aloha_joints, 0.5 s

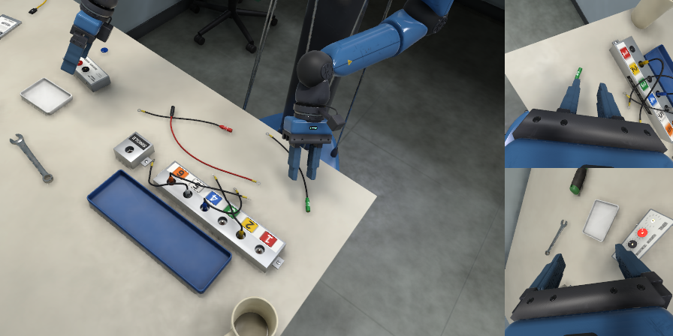R joints 22 -4 109 0 -69 -143, 503 -384 130, 54 -21 -82, -75 -56 -35, 94. L joints -22 -19 110 -32 -70 -105, 416 203 74, 52 34 -79, 70 -70 16, 33. Torso joints 750. Camera 905 326 779, -51 -26 -82, -56 83 9
[-0.380, -0.326, 1.922, -0.567, -1.226, -1.828, 0.36, 0.381, -0.076, 1.896, 0.003, -1.204, -2.501, 1.00, 0.750]

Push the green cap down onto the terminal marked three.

[-0.332, -0.368, 1.827, -0.657, -1.072, -2.002, 0.36, 0.381, -0.076, 1.897, 0.002, -1.204, -2.500, 1.00, 0.750]
